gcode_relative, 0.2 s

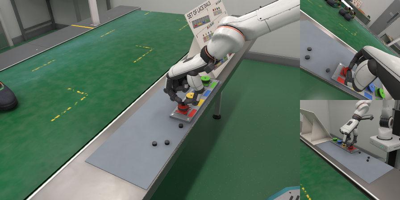R 610 214 39, 0 0 -100, 99 16 0, 0, tips 25 48 155, 27 77 157, 9 63 90, -14 60 81, -31 59 73. Camera 183 839 551, 57 -61 -55, -76 -65 -6

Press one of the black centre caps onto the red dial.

G91 G1 X-0.8 Y0.5 Z-6.0 A0.0 B0.0 C0.0 S0.0
